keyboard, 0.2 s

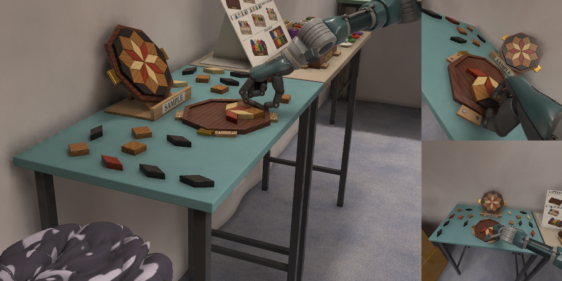R 122 463 1306, -16 99 -2, -99 -16 5, 12, tips 17 27 107, 17 64 109, 7 45 63, -10 42 56, -22 42 51. Base. Camera 479, 0 39 92, 100 -1 0

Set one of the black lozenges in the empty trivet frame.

> r1 x2 thumb 0 -6 2 index -1 7 3
